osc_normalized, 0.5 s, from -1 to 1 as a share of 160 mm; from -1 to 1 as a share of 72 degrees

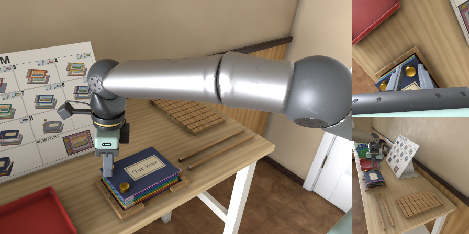R 533 475 69, 3 6 -100, 87 -50 0, 30. Camera 51 685 536, 65 -54 -53, -61 -79 6

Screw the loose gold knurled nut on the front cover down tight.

[-0.002, -0.004, 0.003, -0.039, 0.024, 0.000, 0.46]
